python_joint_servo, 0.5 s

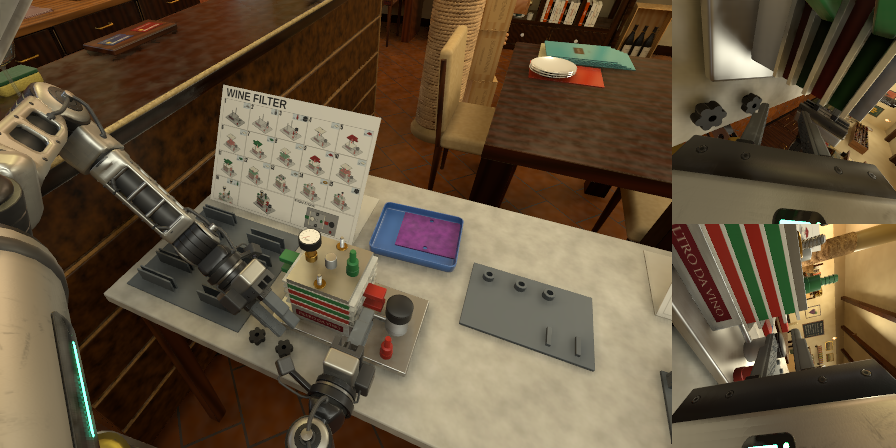R joints 4 11 -56 95 -84 -25 4, 426 79 97, 86 51 0, 1 0 100, 21. L joints 71 76 -125 122 18 6 129, 315 171 69, 34 -75 -57, 37 -45 81, 42. Torso joints 473. Base. Camera 192 -179 662, 40 59 -70, 82 -57 -1
right.servo_j([0.073, 0.192, -0.975, 1.654, -1.466, -0.433, 0.077])
right.gripper.move(0.021)
left.servo_j([1.243, 1.325, -2.181, 2.122, 0.313, 0.097, 2.258])
left.gripper.move(0.042)
torso.move(0.473)
base.move(0.000, 0.000, 0.000)

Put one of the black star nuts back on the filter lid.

right.servo_j([0.073, 0.191, -0.975, 1.654, -1.469, -0.433, 0.078])
left.servo_j([1.393, 1.202, -2.162, 2.342, 0.744, -0.704, 2.258])
